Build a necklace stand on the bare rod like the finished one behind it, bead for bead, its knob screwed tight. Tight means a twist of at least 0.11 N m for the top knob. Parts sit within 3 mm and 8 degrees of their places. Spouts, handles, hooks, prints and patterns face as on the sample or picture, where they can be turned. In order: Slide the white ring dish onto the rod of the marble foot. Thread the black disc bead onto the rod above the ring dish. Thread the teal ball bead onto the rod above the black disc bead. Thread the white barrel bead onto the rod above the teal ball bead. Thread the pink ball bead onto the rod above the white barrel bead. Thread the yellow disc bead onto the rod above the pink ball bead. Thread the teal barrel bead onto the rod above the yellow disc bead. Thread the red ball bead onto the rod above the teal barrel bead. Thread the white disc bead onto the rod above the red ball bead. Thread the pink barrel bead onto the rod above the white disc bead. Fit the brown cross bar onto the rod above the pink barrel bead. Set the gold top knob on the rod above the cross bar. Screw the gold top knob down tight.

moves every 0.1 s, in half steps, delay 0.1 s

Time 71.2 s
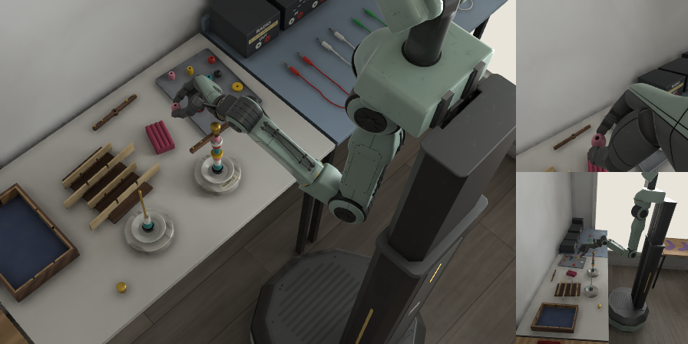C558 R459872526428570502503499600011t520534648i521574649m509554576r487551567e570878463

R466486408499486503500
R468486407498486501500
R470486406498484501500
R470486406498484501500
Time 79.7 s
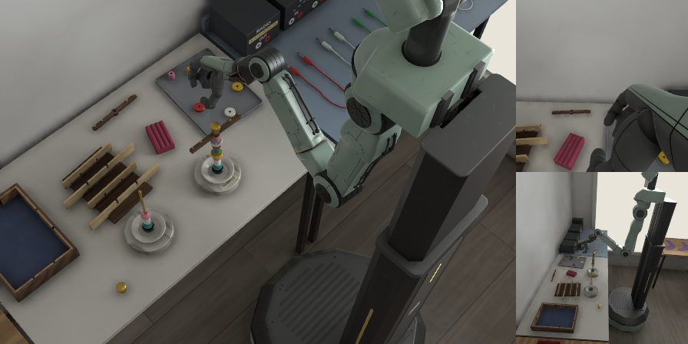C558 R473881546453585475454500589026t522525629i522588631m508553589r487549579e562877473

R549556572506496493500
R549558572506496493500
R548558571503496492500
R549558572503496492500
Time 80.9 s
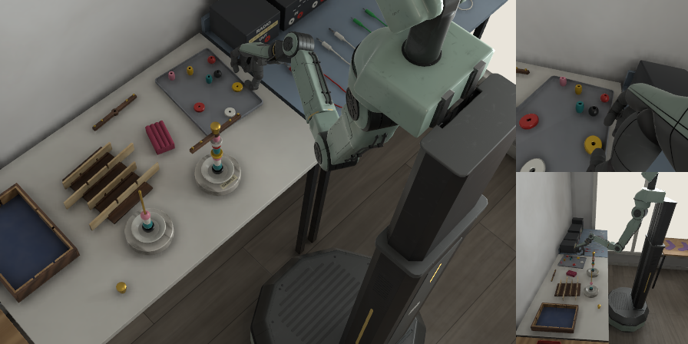C558 R501921590467592478446501584026t522525629i522588631m508553589r487549579e561872495

hold
hold
R496516495
R490532491500502500500
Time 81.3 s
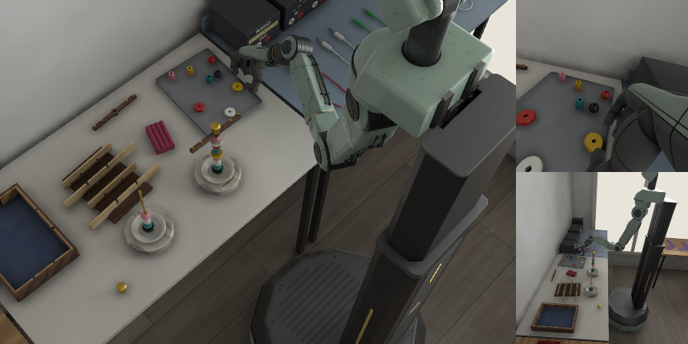C558 R500923590467592479447500585026t522525629i522588631m508553589r487549579e561872495

R487534490
R489528494
R492516497503500501500
R497506499
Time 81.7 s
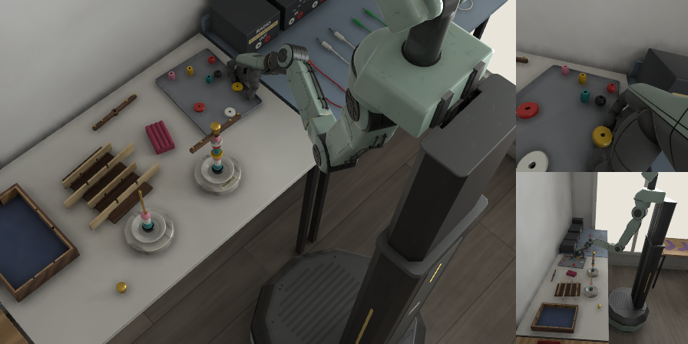C558 R498930588467592480447500585026t522525629i522587630m508553589r487549579e561872494

hold
hold
Rt500503500i500496500
Rt501505500i501495500
Rt500505500i500495500
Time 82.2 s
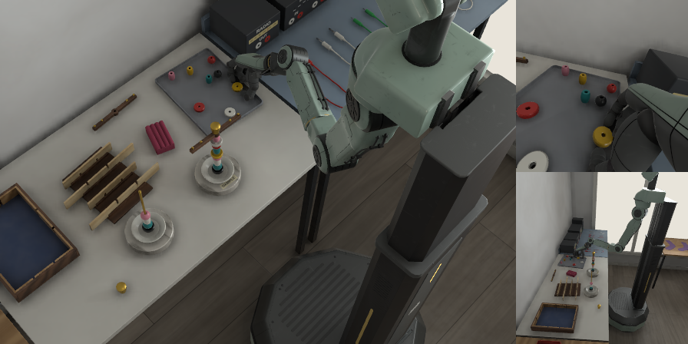C558 R498930588467592480447499585024t522526629i522585630m508553589r487549579e561872494

Ri501495500
Ri501495500
Rt500502500i501495500
Rt499500500i499500500
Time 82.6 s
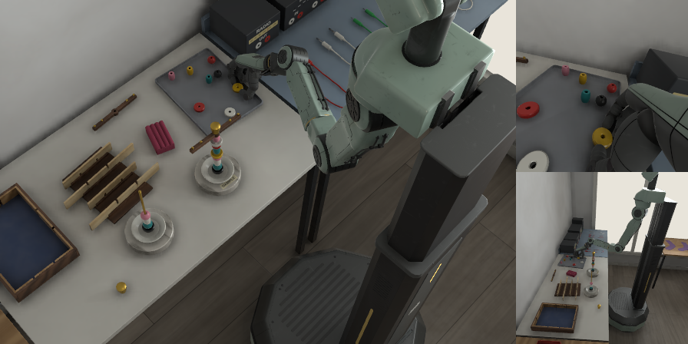C558 R498931588467592480447499585017t523530628i523579631m508553589r487549579e561872494

Rt500501500i500499499m500500499r500500499
Rt500502499i500497498m500500496r500500496
hold
R499490498t500503499i501496499m500500496r500500496
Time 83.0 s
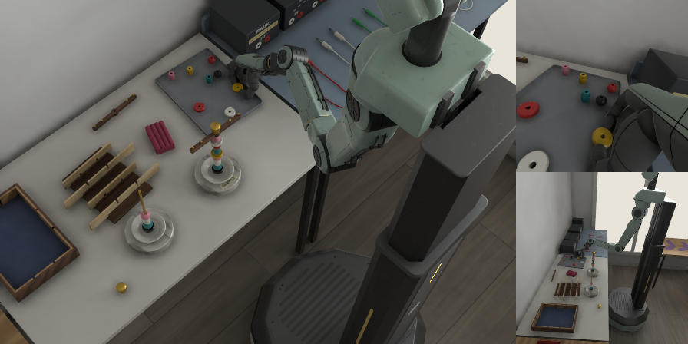C558 R498931588467592480447499585016t523531628i523579630m508553587r487549577e561872494

R495472493497500499500m500500496r500500497
R486454482t499501500i500497500m500500496r500500497
R472442462495502498500t499500500m500500497r500501498
R460440443494502496500i500497499m500500499
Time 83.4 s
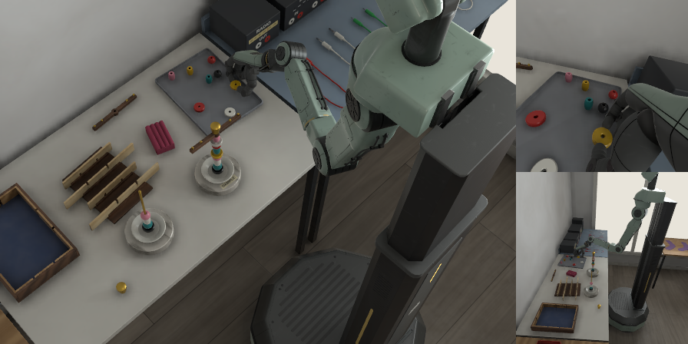C558 R495923585467592479448501585015t523532628i523579631m508553582r487549573e561873492

R450446435495502498500
R445452428495502498500t500501499
R444456426495500498500
R443456424494500496500t501503499i501496499m500500499r500501499
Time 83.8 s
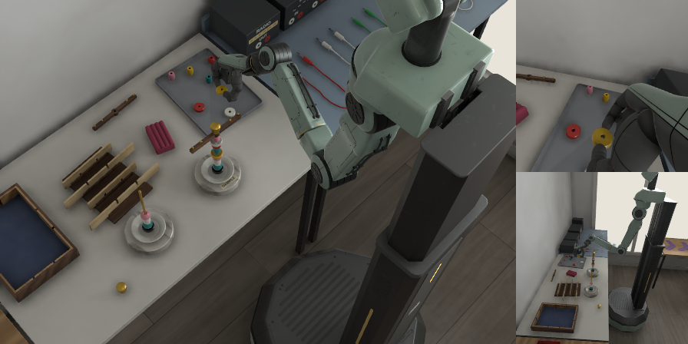C558 R483910567469592476450506586016t522531629i523578631m508553581r487550572e559875483

R444454426494502496500i501495499m500500498
R444454426495502498500t500503499r500501498
R444454426495500498500m500501498
R444454426495500498500
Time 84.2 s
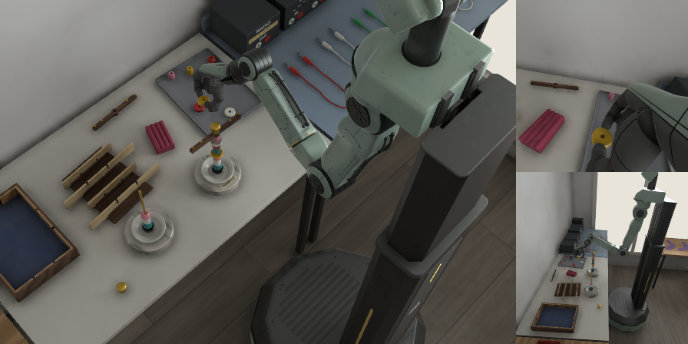C558 R472901552471592474451509587015t523532629i523578631m508553579r487551570e558876479

R446454425495500498500
R448456425
R449458422498500501500
R452460419
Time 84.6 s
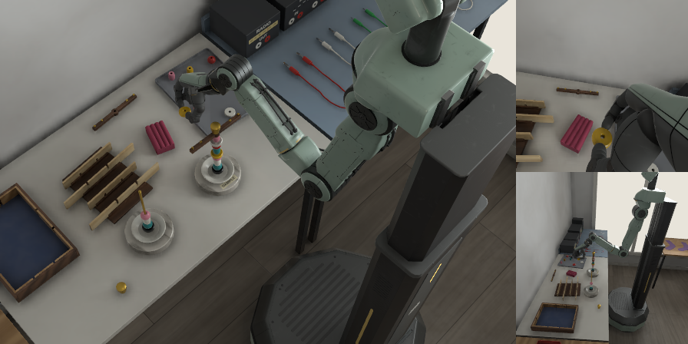C558 R461891535472592472452512587015t523532629i523578631m508554578r487551570e554875477

R454462415497500503500
R460468413
R465470409
R469472404498498501500
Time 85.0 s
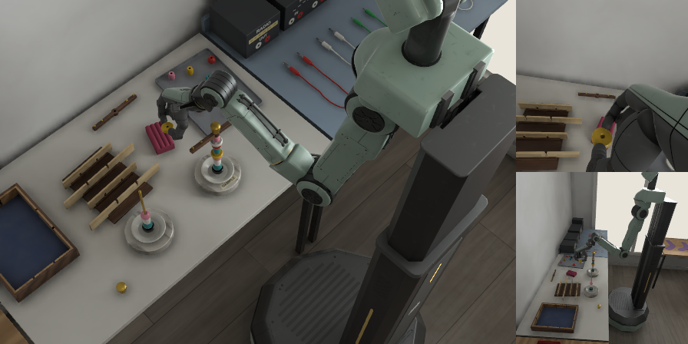C558 R452883516471591472453512587015t523532629i523578631m508554578r487551570e551875474

R476472404
R480472404498496501500
R480470404
R478470405498496501500
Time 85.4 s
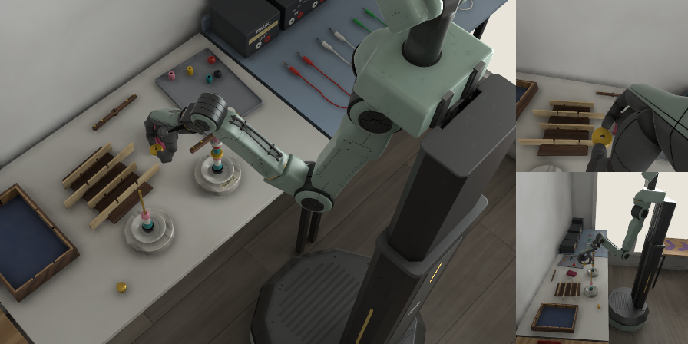C558 R446876491471591471451512587015t523532629i523578631m508554578r487551570e547875468

R476466406497496499500
R475468408499496498500
R477474412499494498500
R480490428
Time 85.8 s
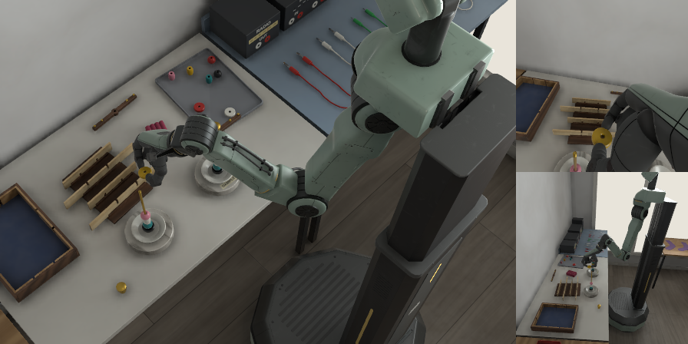C558 R442870473472591471449512585015t523532629i523578631m508554578r487551570e542874464

R486508454
R495516478
R498510494500498500500t500502499
Rt500501499i500497498m500499501r500500501
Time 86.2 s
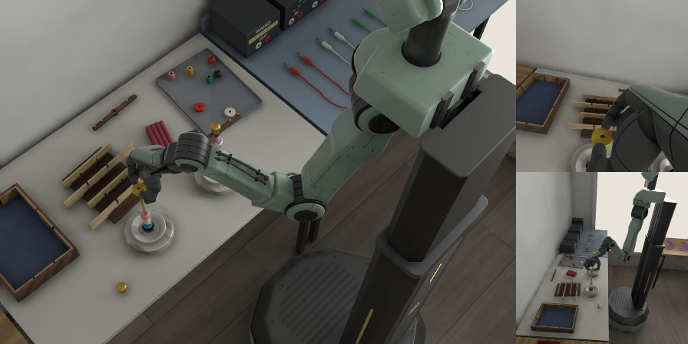C558 R440871464473591470448512585015t523532629i523578631m508554578r487551570e540873461

R500500500m500499502r500499502
Rm500499503
Rr500499502
R500500504
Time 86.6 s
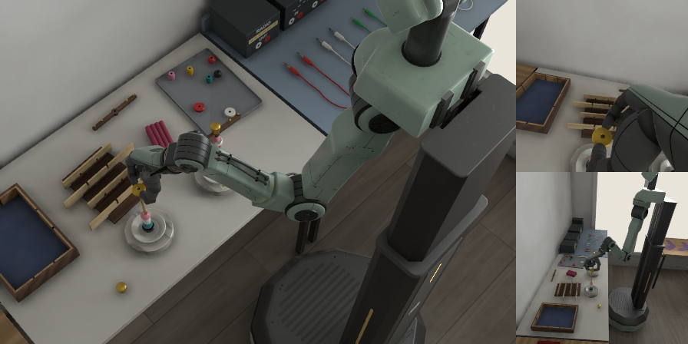C558 R440871464473592470448512584015t523532629i523579631m508553581r487550572e540873461

R500504504
R501508502
R500510500
R500510500
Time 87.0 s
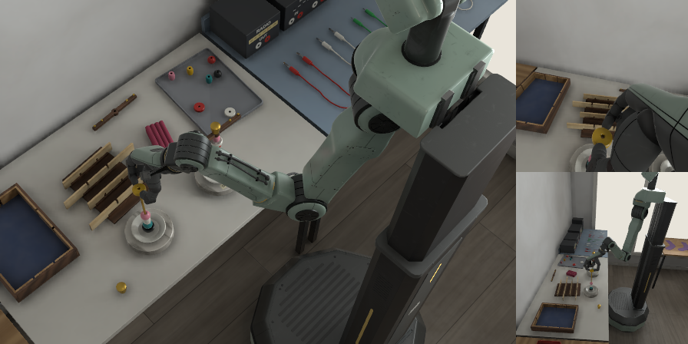C558 R440873464473591470448512584015t523532629i523579631m508552581r487550573e540873461

R500518500
R501530502
R501548502
R500566500
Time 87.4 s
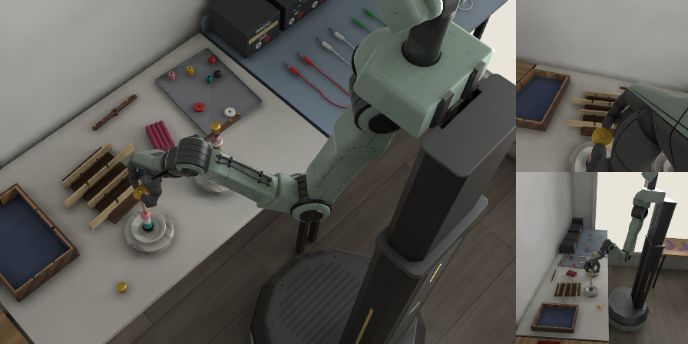C558 R440878464473591470448512584015t523532629i523579630m508552581r487550573e543874461

R500578500
R500580500
R500570500
R502554499
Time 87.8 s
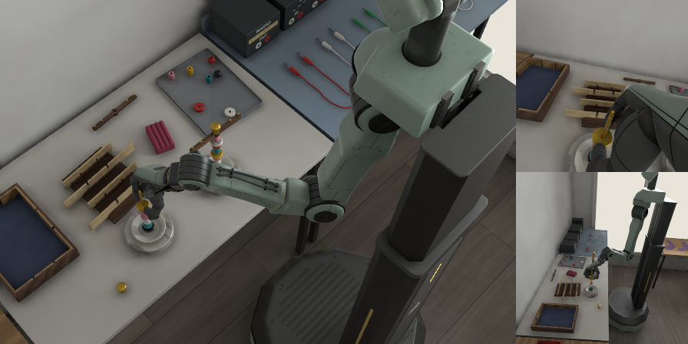C558 R440895464473592470448512584015t523532629i523579630m508552581r487550573e552876462

R500534500
hold
R500502500
hold
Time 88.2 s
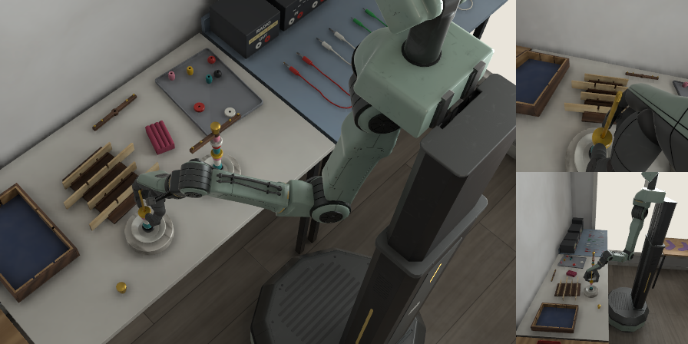C558 R440901464473591470448512584015t523532629i523579630m508552581r487550573e555877462

hold
Rt499500500i500498502m500500501
Rt501495508i498508512m500500502r500500501
Rt498480518i496527519m500500504r500499502
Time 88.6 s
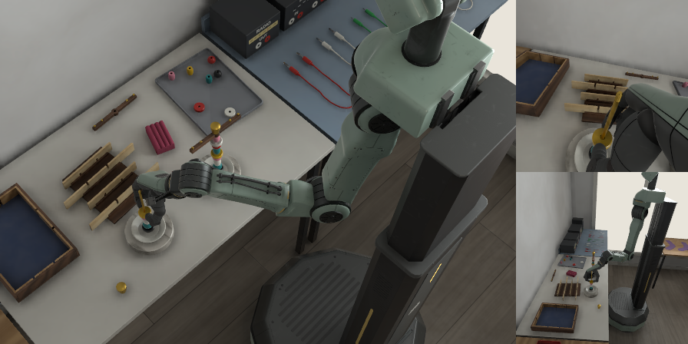C558 R440901464473591470448512584017t523530631i522580636m508552582r487550573e555877462

Rt499464518i497538514m500500506r500499505
Rt500465509i499531505m500500506r500499506
Rt499477500
Rt498490498i501506499
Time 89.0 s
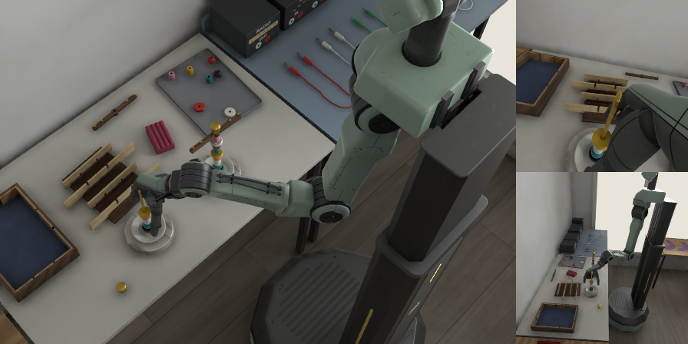C558 R440901464473591470448512584074t522493649i519620650m508552589r487548579e555877462

Ri501504499
Ri500503499
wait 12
R501498502t500503501i500497501
R506486513t500508501i500491502
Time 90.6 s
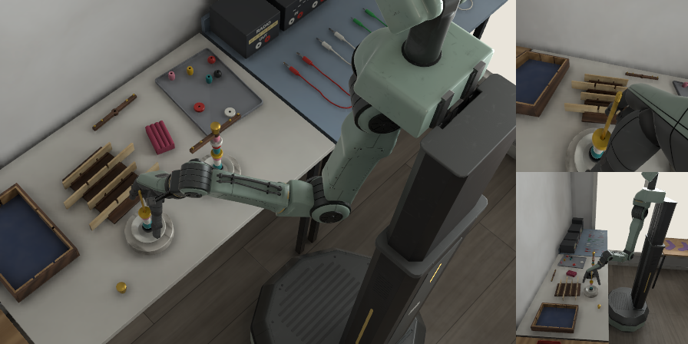C558 R440901464473591470448512584083t520487647i520625648m508552590r487548580e555877462

R509472526503502501500t500511501i500488502
R508464549503504503500t500512500i500488500
R504460570503504503500t500511500i500489500
R500462585503504503500t500510500i500490500
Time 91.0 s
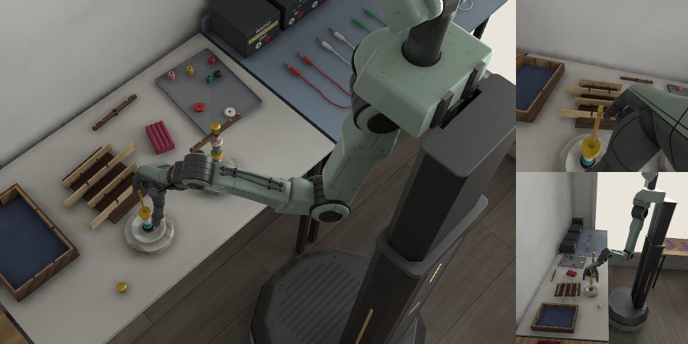C558 R441896471471592472449510585064t520499649i520612650m508552590r487548580e555877463

R499468592505504502500t500510500i500490500
R498474597505504502500t500511500i500490500
R501480598504502505500t500511500i500490500
R508490599503500507500t500510500i500490500
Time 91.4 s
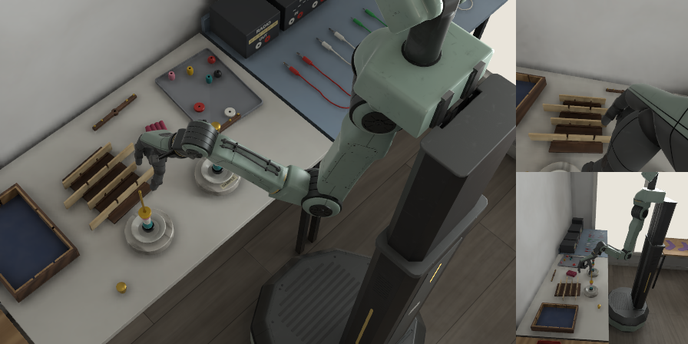C558 R440888491469592475451507587044t520512649i520598650m508552590r487548580e551876466

R513498599503500507500t500509500i500489500
R519504599503502507500t500509500i500493500
R526510595503500507500t500509500i500495500
R534516592501500508500t500499500
